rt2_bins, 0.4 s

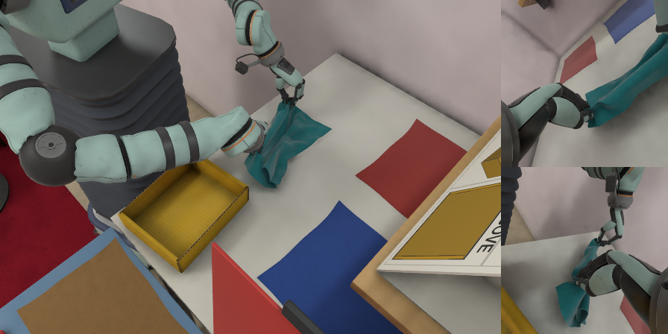R 470 -26 75, 0 1 -100, -2 100 1, 0, tips 15 40 102, 19 47 105, 6 44 104. L 463 156 68, 1 0 -100, -99 -13 0, 0, tips 17 -40 102, 18 -50 106, 6 -39 102. Base. Camera 739 -505 780, -29 50 -81, 87 49 -1

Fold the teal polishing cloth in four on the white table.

0 127 137 160 126 128 114 255 128 128 128 128 128 128 128 128 128 131 136 150 129 128 125 255 128 128 128 128 128 128 128 128 128 128 128 128
